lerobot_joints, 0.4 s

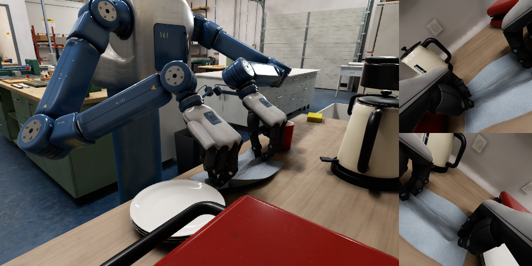R joints 15 38 -20 123 24 -88 35, 648 -280 22, -1 0 -100, 100 -2 -1, 0, tips 21 48 178, 32 67 177, 11 68 177, -14 60 80, -31 59 72. L joints 62 21 -82 110 27 -91 82, 659 -63 21, 1 0 -100, -100 2 -1, 0, tips 29 -59 177, 33 -81 177, 12 -69 178, -14 -58 81, -31 -59 73. Torso joints 451. Camera 988 -747 344, -62 71 -32, 75 66 0
{"right_j1.pos": 15.5, "right_j2.pos": 37.7, "right_j3.pos": -20.2, "right_j4.pos": 123.2, "right_j5.pos": 24.0, "right_j6.pos": -87.9, "right_j7.pos": 35.1, "right_grip.pos": 0, "right_thumb_x.pos": 20.6, "right_thumb_y.pos": 47.9, "right_thumb_z.pos": 177.8, "right_index_x.pos": 32.5, "right_index_y.pos": 67.0, "right_index_z.pos": 177.0, "right_middle_x.pos": 11.2, "right_middle_y.pos": 68.1, "right_middle_z.pos": 177.3, "right_ring_x.pos": -14.0, "right_ring_y.pos": 59.6, "right_ring_z.pos": 79.8, "right_little_x.pos": -31.1, "right_little_y.pos": 59.4, "right_little_z.pos": 72.2, "left_j1.pos": 61.5, "left_j2.pos": 21.0, "left_j3.pos": -82.4, "left_j4.pos": 109.8, "left_j5.pos": 26.7, "left_j6.pos": -91.2, "left_j7.pos": 82.1, "left_grip.pos": 0, "left_thumb_x.pos": 28.9, "left_thumb_y.pos": -58.6, "left_thumb_z.pos": 177.4, "left_index_x.pos": 32.8, "left_index_y.pos": -80.7, "left_index_z.pos": 176.8, "left_middle_x.pos": 11.5, "left_middle_y.pos": -68.9, "left_middle_z.pos": 177.8, "left_ring_x.pos": -14.3, "left_ring_y.pos": -58.5, "left_ring_z.pos": 80.9, "left_little_x.pos": -30.9, "left_little_y.pos": -59.0, "left_little_z.pos": 73.1, "t1.pos": 450.6}

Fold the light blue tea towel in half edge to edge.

{"right_j1.pos": 14.7, "right_j2.pos": 37.7, "right_j3.pos": -20.4, "right_j4.pos": 123.1, "right_j5.pos": 22.8, "right_j6.pos": -86.6, "right_j7.pos": 35.3, "right_grip.pos": 7, "right_thumb_x.pos": 21.7, "right_thumb_y.pos": 43.0, "right_thumb_z.pos": 175.3, "right_index_x.pos": 34.0, "right_index_y.pos": 89.4, "right_index_z.pos": 179.1, "right_middle_x.pos": 9.6, "right_middle_y.pos": 90.9, "right_middle_z.pos": 177.7, "right_ring_x.pos": -14.7, "right_ring_y.pos": 58.0, "right_ring_z.pos": 88.2, "right_little_x.pos": -30.4, "right_little_y.pos": 56.7, "right_little_z.pos": 79.8, "left_j1.pos": 61.1, "left_j2.pos": 20.9, "left_j3.pos": -82.9, "left_j4.pos": 109.4, "left_j5.pos": 26.0, "left_j6.pos": -90.9, "left_j7.pos": 82.3, "left_grip.pos": 0, "left_thumb_x.pos": 25.9, "left_thumb_y.pos": -93.6, "left_thumb_z.pos": 162.4, "left_index_x.pos": 30.4, "left_index_y.pos": -68.2, "left_index_z.pos": 172.0, "left_middle_x.pos": 6.6, "left_middle_y.pos": -54.0, "left_middle_z.pos": 169.6, "left_ring_x.pos": -14.4, "left_ring_y.pos": -61.3, "left_ring_z.pos": 79.4, "left_little_x.pos": -30.3, "left_little_y.pos": -58.9, "left_little_z.pos": 72.6, "t1.pos": 449.3}
